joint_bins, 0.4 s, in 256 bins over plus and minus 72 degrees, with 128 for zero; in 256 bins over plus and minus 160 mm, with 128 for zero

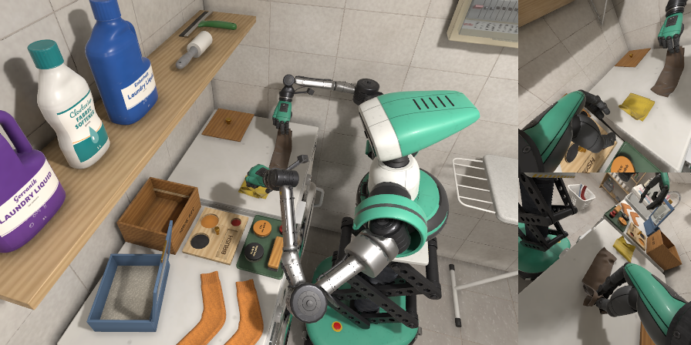R joints 98 74 -84 84 123 -88 -82, 482 -369 80, 1 -5 -100, -4 100 -5, 0, tips 14 35 125, 24 48 125, 7 49 126, -10 41 59, -21 41 53. L joints 71 52 -41 130 69 -77 39, 462 75 182, 7 -23 -97, -86 49 -18, 36, tips 15 -21 124, 24 -72 126, 7 -72 125, -10 -41 66, -21 -39 60. Torso joints 197. Base. Camera 243 861 1043, 20 -69 -70, -96 -28 0

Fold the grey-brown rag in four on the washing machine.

136 116 130 151 105 125 165 0 128 128 128 128 128 128 128 128 128 127 129 127 128 128 127 128 128 128 128 128 128 128 95 128 128 128 128 128 128 128 128 128 128 128 128 128 128 128 128 128 128 128
